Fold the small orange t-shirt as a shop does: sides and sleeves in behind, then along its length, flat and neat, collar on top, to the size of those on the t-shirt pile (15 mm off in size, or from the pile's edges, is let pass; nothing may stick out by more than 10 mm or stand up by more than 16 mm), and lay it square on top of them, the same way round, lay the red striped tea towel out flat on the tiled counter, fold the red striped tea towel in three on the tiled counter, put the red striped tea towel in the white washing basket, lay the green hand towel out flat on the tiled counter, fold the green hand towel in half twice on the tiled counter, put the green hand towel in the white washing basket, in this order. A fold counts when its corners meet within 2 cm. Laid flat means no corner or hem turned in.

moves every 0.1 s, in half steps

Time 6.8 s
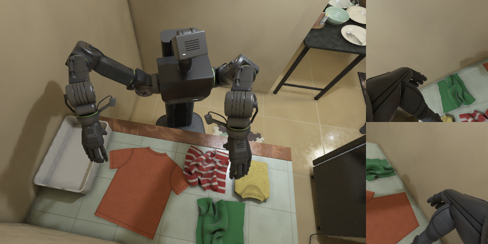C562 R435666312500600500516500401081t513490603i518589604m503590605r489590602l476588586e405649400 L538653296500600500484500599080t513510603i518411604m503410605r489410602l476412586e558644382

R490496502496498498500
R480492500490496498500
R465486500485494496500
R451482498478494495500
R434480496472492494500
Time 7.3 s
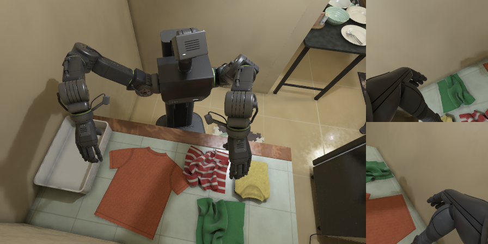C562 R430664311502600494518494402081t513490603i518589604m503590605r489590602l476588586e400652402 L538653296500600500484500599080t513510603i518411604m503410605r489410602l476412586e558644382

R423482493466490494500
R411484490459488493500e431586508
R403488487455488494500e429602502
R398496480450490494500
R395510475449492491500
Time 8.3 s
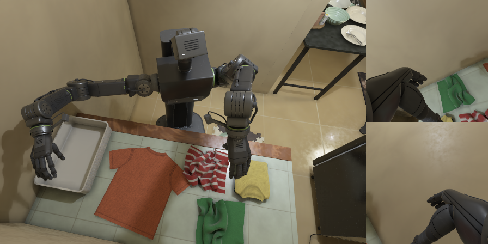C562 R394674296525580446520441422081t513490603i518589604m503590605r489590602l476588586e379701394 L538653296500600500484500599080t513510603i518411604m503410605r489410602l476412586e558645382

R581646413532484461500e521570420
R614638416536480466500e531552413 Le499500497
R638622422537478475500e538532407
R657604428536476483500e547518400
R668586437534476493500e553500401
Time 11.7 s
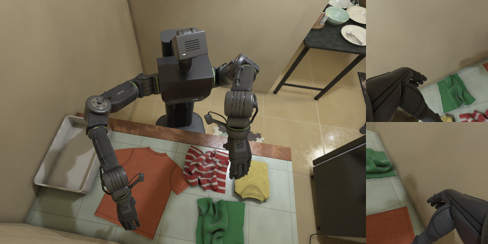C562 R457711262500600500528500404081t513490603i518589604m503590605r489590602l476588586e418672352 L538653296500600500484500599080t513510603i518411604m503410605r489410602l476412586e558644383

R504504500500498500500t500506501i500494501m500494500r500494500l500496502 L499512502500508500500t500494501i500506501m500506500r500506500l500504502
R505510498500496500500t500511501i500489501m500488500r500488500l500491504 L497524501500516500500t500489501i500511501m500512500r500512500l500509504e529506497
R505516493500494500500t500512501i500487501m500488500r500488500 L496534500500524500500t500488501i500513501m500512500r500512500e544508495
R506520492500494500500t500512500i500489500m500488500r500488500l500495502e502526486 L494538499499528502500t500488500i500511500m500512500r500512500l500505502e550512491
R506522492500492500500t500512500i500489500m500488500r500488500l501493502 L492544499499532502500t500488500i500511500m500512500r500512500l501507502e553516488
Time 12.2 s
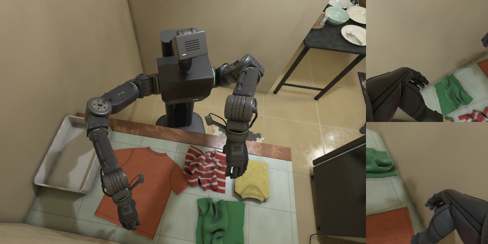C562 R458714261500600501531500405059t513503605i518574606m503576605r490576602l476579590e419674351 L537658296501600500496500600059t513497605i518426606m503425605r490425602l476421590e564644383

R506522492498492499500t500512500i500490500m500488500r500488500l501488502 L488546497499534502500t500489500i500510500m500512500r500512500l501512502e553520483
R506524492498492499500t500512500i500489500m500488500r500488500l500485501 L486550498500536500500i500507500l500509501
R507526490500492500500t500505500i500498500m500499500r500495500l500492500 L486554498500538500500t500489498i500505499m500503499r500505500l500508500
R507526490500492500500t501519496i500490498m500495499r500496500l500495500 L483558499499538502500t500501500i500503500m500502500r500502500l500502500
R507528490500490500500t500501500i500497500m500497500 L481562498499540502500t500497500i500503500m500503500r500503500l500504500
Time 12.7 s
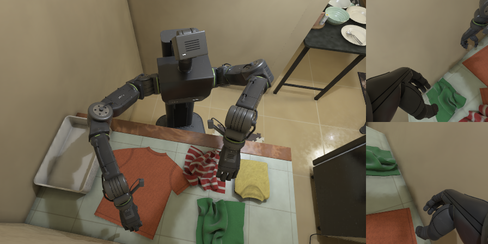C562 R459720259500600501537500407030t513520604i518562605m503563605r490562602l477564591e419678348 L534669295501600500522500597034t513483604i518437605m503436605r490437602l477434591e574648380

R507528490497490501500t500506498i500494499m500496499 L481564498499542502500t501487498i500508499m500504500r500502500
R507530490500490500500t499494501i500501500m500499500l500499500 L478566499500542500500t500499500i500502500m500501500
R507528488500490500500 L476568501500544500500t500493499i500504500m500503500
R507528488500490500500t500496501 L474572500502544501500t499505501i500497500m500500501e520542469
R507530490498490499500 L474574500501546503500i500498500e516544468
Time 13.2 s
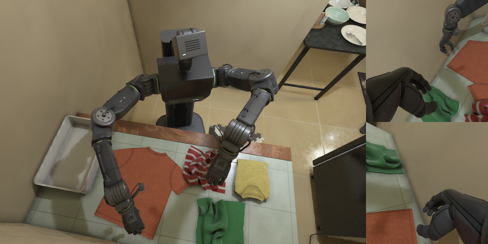C562 R460726256500600501544501410027t512520604i518559605m503560605r490560602l477562592e421683345 L529684294501600500551500586024t513477604i518442605m503440605r490439602l477437591e581656375

R507530490498490499500 L471576501501546503500m500499500
R506530492497490501500 L469576502499546502500
R506528492497490503500 L469578502500546500500
R508528492496490505500 L469580502500546500500
R508528491495490507500 L469580502500546500500
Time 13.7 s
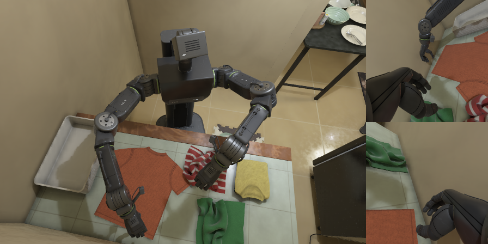C562 R461733253499600499550499414028t513519604i518559605m503560605r490560602l477562592e423688343 L522700293501600500577500564029t512482604i518440605m503439605r490439602l477437591e583666368

R508528492494490508500 L468580504499546502500e489560459
R508528492494490508500 L468580504499544502500e484558461
R507526494494490508500 L465578505499544502500e477558462
R509526493494490508500 L463578504500544500500
R509524495494490508500 L459576504500542500500
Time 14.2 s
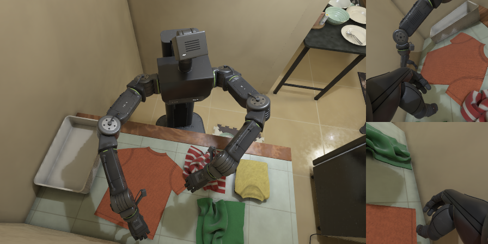C562 R463739250493600495557499418028t513519604i518559605m503560605r490560602l477562592e426691341 L515717293500600500594500535029t512482604i518440605m503439605r490439602l477437591e580678360

R509524495494492508500 L455576504500542500500
R507522494494492508500 L453574508500540500500
R506522496495492507500 L453572508500538500500
R506522496495492507500 L459572509499536502500
R506520496495492507500 L466572507499536502500e446554479
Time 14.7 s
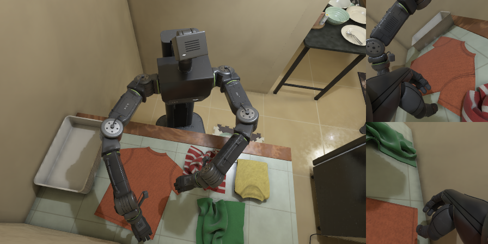C562 R464744248488599491562500421028t513519604i518559605m503560605r490560602l477562592e428694340 L505733294500600500600500506029t512482604i518440605m503439605r490439602l477437591e571691354

R508518497495492507500 L475570507500532500500
R507518499496494505500 L482568507500526500500
R504516500496494505500 L488568508500516500500
R504512500496494505500 L493564506
L498544504
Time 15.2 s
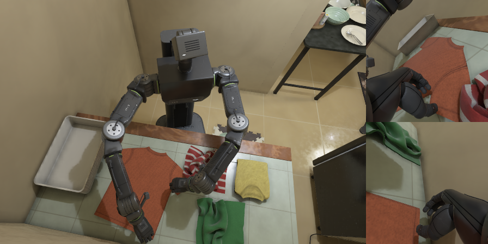C562 R464748247485598487566500425028t513519604i518559605m503560605r490560602l477562592e429696339 L501748295500600501599500489029t512482604i518440605m503439605r490439602l477437591e564701351

R504502502
L503506503
hold
hold
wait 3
L504496506
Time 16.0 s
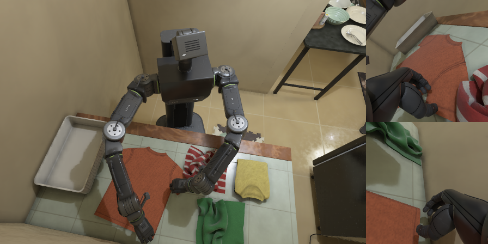C562 R465749247485598486566500425028t513519604i518559605m503560605r490560602l477562592e429697339 L501752295500600500599500489029t512482604i518440605m503439605r490439602l477437591e564702351

hold
hold
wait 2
L503500503
L505504504
L507508503
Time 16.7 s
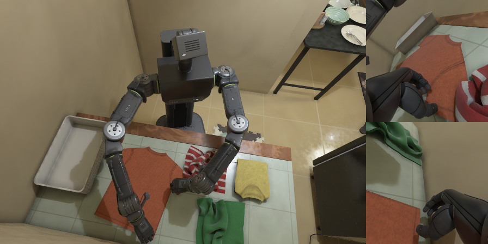C562 R465749247485598486566500425028t513519604i518559605m503560605r490560602l477562592e429697339 L501752295500600500599500489029t512482604i518440605m503439605r490439602l477437591e565702351

L510510502
L508510501
L508510501
L506510502
L506510502
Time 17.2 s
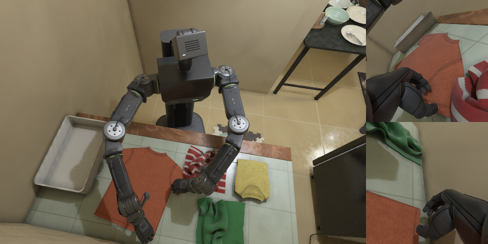C562 R465749247485598486566500425028t513519604i518559605m503560605r490560602l477562592e429697339 L502754295500600500599500489029t512482604i518440605m503439605r490439602l477437591e566704351

L503512503
L503512503
L503512503
Re508504497 L501512503e494502499
L501512503
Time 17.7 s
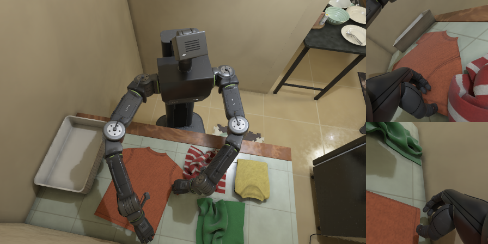C562 R465749247485598486566500425028t513519604i518559605m503560605r490560602l477562592e429697339 L503757295500600500599500489029t512482604i518440605m503439605r490439602l477437591e566705351

L501512503
L503510503
L503512503
L503512503
L503498503
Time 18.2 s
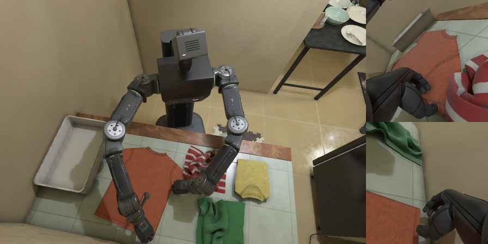C562 R465748247485598486566500425028t513519604i518559605m503560605r490560602l477562592e429697339 L503759295500600500599500489029t512482604i518440605m503439605r490439602l477437591e565706351

Lt501501500
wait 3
Li500499500
hold
L501502503
Lt501501501
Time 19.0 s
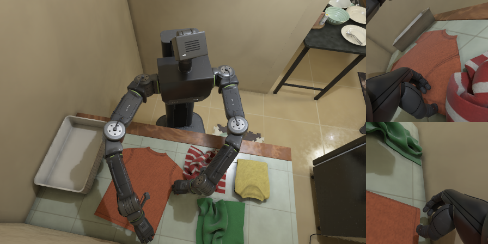C562 R465749247485598486566500425028t513519604i518559605m503560605r490560602l477562592e429697339 L503758295500600500599500489030t513482604i518439605m503439605r490439602l477437591e565705351

Li500500501
L503504503
hold
hold
Li500500499
hold
Lt500501500
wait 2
L500504504t500494500i500504500m500505500r500505500l500506500
L498504504t500495500
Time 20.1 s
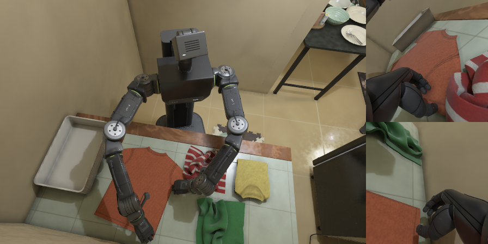C562 R465749247485598486566500425028t513519604i518559605m503560605r490560602l477562592e429697339 L503758295500600500599500489026t512480605i518441605m503442605r490442602l477440591e565706351

L496504505t500494500i500504500m500505500r500505500l500505500
L494504504t500494499i500504500m500505500r500505500l500505500
L494502504i500504500m500505500r500505500l500505500
L494504504t501495500i500504500m500505500r500505500l500505500
L494502504i500504500m500505500r500505500l500505500
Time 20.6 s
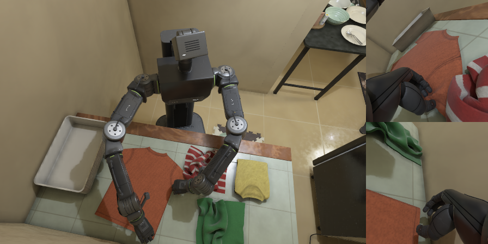C562 R465749247485598486566500425028t513519604i518559605m503560605r490560602l477562592e429697339 L501758295500600500599500489012t512474604i517448605m503449605r490449602l476448591e564706351

L494504504t500496500i500504500m500505500r500505500l500505500
L494504504t500495500i500504500m500505500r500505500l500505500
L494504504t500495500i500504500m500505500r500506500l500505500
Lt500495500i500504500m500505500r500506500l501505500
Lt501494500i500504500m500505500r500506500l501505500
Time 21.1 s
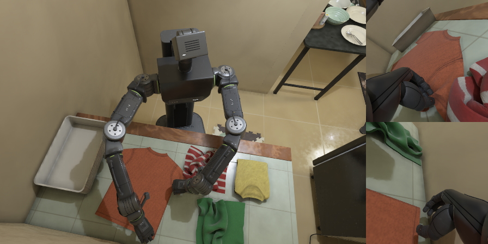C562 R465749247485598486566500425028t513519604i518559605m503560605r490560602l477562592e429697339 L500758295500600500599500489002t512469605i517453605m503456605r489457603l476455592e563706351

Lt501494500i500504501m500505500r500505500l500505500
Lt501493500i500504500m500506500
L501504503t501498499i500506499m500502499l500502500
L501504503t501493498i500503499m500503498
Lt501482495i499507497m501506497
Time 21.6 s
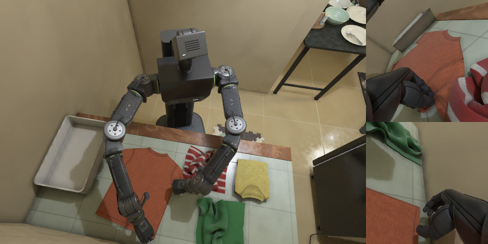C562 R465749247485598486566500425028t513519604i518559605m503560605r490560602l477562592e430697339 L500758295500600500599500489000t512468606i518458606m503458606r489462603l476460592e563706351

Lt502474491i499511495m501509496
Lt503470487i499513494m501510495
hold
hold
Lt504474488
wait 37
R504502502 L501496503
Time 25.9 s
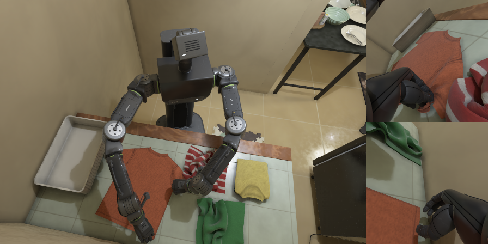C562 R465749247485598486566500425028t513519604i518559605m503560605r490560602l477562592e429697339 L500758295500600500599500489000t512463605i516458605m501459606r489462603l477460592e563706351

R504506500 L501490503
R507510499 L498482504
R507512499 L496474505
R506512501 L495470507497500501500
R506512501 L495470507
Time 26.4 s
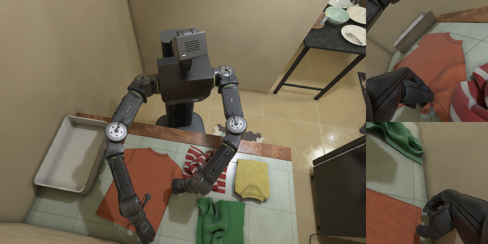C562 R466751246485598486566500425028t513519604i518559605m503560605r490560602l477562592e431698338 L499755295500600500599500489000t512463605i516458605m501459606r489462603l477460592e563704351

R506514501 L493470506
R509516499 L491472505
R509516499 L489474506
R507512499 L488474508
R506510501 L488476508
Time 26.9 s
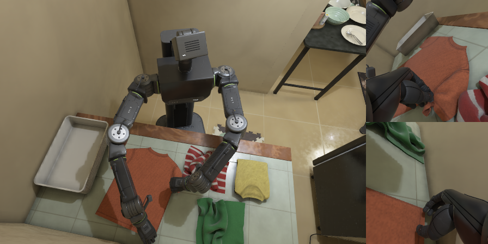C562 R467754245485598486566500425028t513519604i518559605m503560605r490560602l477562592e433700337 L497749296500600499599500489000t512463605i516458605m501459606r489462603l477460592e563701351

R506510502 L491480507
L495488507
L498494504
hold
hold
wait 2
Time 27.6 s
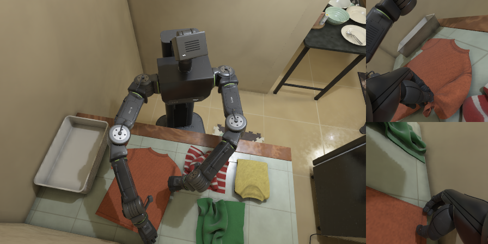C562 R467756245485598486566500425028t513519604i518559605m503560605r490560602l477562592e434701337 L495747296500600499599500489000t512463605i516458605m501459606r489462603l477460592e562700351

hold
R500498504
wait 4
R502502505
R502504505
R502506505
R502506505
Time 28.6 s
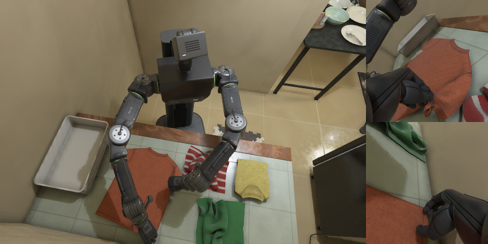C562 R467757245485598486566500425028t513519604i518559605m503560605r490560602l477562592e433702337 L495747296500600499599500489000t512463605i516458605m501459606r489462603l477460592e562700351

R504506506
R504506506
R504506506
R502508505
R501508507499500502500
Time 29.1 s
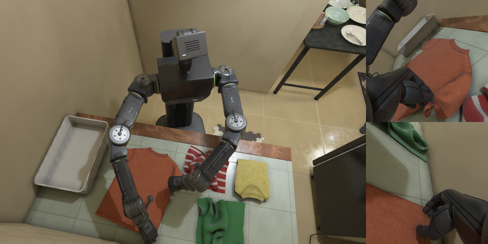C562 R468758245485598486566500425028t513519604i517559605m503560605r490560602l477562592e433702337 L495747296500600499599500489000t512463605i516458605m501459606r489462603l477460592e562700351

R501508507
R501498503500500500500i500501501
Ri501501501
hold
hold
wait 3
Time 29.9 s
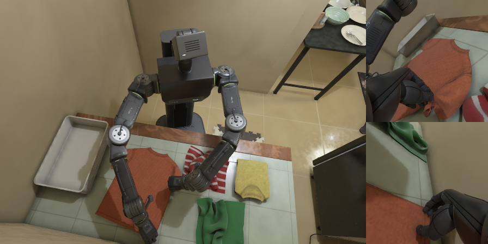C562 R468758245485598486566499425028t513519604i518559605m503560605r490560602l477562592e433702337 L495747296500600499599500489000t512463605i516458605m501459606r489462603l477460592e562700351

R500502504
Ri500502500
R500504504
R501504503501500503500
Ri500502501
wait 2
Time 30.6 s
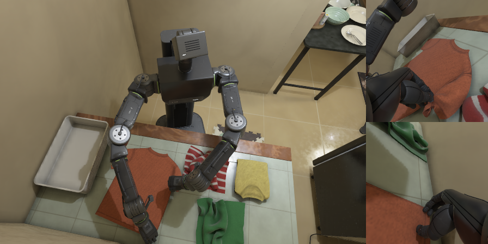C562 R468758245484598486566500425028t513519604i518559605m503560605r490560602l477562592e433703337 L495747296500600499599500489000t512463605i516458605m501459606r489462603l477460592e562700351

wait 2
R500504504t500504500i500496500m500496500r500495500l500495500
R498504506i500495500
R494504508t500504500i500494500m500496500r500494500l500495500
R493504510t500504500i500494500m500496500r500494500l500495500
R493504512i500494500m500496500r500494500l500495500
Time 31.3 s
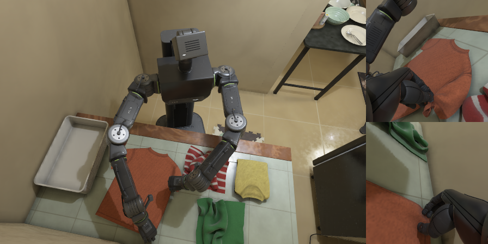C562 R467758246484598486566500425018t513524604i517553606m503555605r490553602l477555592e432702337 L495747296500600499599500489000t512463605i516458605m501459606r489462603l477460592e562700351

R493504510t500503500i500494500m500496500r500494500l500495500
R493504510t500504500i500494500m500495500r500494500l500495500
R493504510t500504500i500494500m500496500r500494500l500495500
R493504512t500504500i500494500m500495500r500494500l500495500
R493504512t500504500i501494499m500495500r500494500l500495500
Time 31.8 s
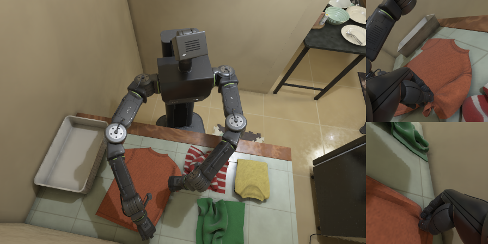C562 R466758248484598486566500425003t513529604i517544606m503547605r489543603l476547592e429701338 L495747296500600499599500489000t512463605i516458605m501459606r489462603l477460592e562700351

R493506510t500504500i501494498m500495500r500495499l500495500
Rt500505500i500495498m500495500l501495500
R498504506t500505500m500495500l501496500
Rt500506500m500495500r500499500
R500502504500500500500t501506500m500496500
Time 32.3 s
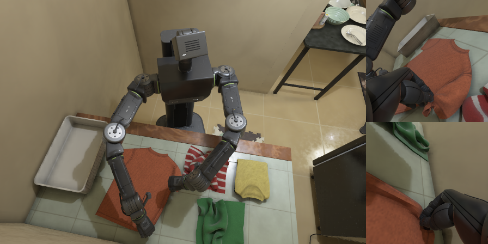C562 R465758248484598486566500425000t511534605i518540604m503540606r489538602l477540592e428701339 L495747296500600499599500489000t512463605i516458605m501459606r489462603l477460592e562700351

R500504504t501508499l500499500
Rt502510496m500497498
Rt503520493i499492497m501494497
R501504503t504528488i498488495m501492495
Rt504525489
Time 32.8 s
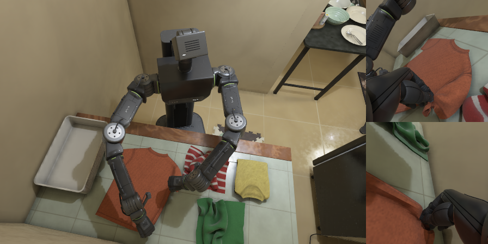C562 R465759248484598486566500425000t511540604i519538604m503540606r489538602l477540592e428701339 L495747296500600499599500489000t512463605i516458605m501459606r489462603l477460592e562700351

Rm501491495
Rt504522490i497490495
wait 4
Ri498489495
hold
hold
R501498503 L498492506
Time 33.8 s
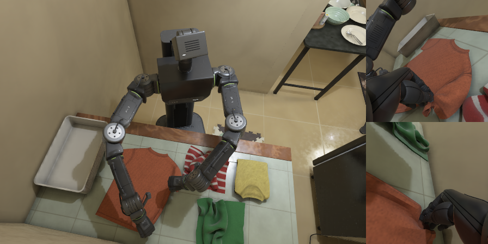C562 R465759248484598486566500425000t511542604i518538604m503540606r489538602l477540592e428701339 L495747296500600499599500489000t512463605i516458605m501459606r489462603l477460592e562700351

R500494504 L493486506
R498488506 L488480508
R498484506 L485478511
R498480506 L482478512
R496480505 L479478513e482504497
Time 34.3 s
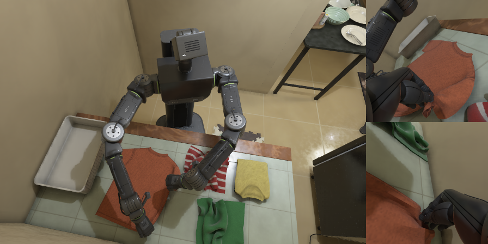C562 R464757249484598486566500425000t511542604i518539604m503540606r489538602l477540592e427700339 L493744297500600499599500489000t512463605i516458605m501459606r489462603l477460592e561698351

R495482507499500497500 L477482512
R492484508500500496500 L475484513502500501500
R491486507499500493500 L473486512
R491486507497500492500 L473486512
R491488507497500492500t501495501i499503501m500501499r500504500l500504500 L472488514
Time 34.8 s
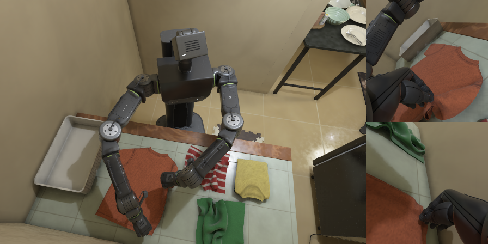C562 R462754249488598485566497425000t511542604i518539604m503540606r489538602l477540592e424699341 L487740299500600500599500489000t512463605i516458605m501459606r489462603l477460592e557698351

R490488509497500492500t500495500i500503501m500502499 L473490512
R490492509499500493500i501503501 L473492512
R490494509499500493500m499500500 L473494512
R491496507498500495500 L475496513
R493496506498500495500t500498500 L477496512
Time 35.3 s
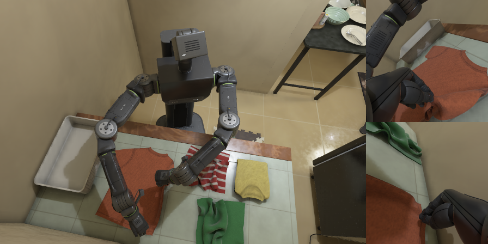C562 R460752250493598484566493425000t511540603i519540605m502542606r489542602l477544592e420700342 L481739301500600500599500489000t512463605i516458605m501459606r489462603l477460592e553698351

R496496505t500497500
Rt500498500
Rt500499500i501502501
Ri501501501
hold
hold
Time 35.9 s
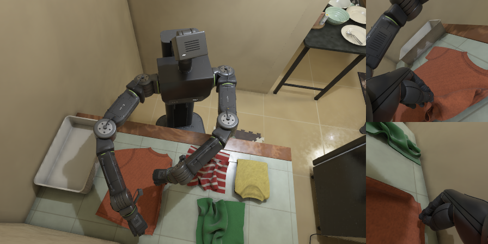C562 R459752250494598483566491425000t510540602i519539605m502542606r489542602l477544592e419700343 L479739302500600500599500489000t512463605i516458605m501459606r489462603l477460592e552697352

hold
Ri501503501
Rt499499500
hold
hold
hold
Ri501502501
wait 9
Rt499500500
hold
hold
Rt499499500
hold
hold
Rt499500500i499500500
hold
hold
hold
hold
hold
hold
hold
hold
R505494504501496503500t499498500i501501500m500501500r500502500l500502500
R508490506501492503500t498488501i501509502m499509501r500509501l499509501
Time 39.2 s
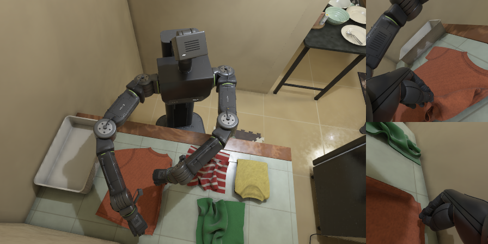C562 R459752250494598483566492426000t510539602i520541605m502542606r489543602l477544592e419700343 L479739302500600500599500489000t512463605i516458605m501459606r489462603l477460592e552697352

R513486506503488503500t498477501i502519502m499520501r500515501l498518501
R517486507505486504500t500475501i500519501m500520500r500517500l500518500
R519486506505484504500i500517499m501514499
R518488508504482506500t502492501i499509499m502507499r500510499l501508499
R520488509504482506500i498504499
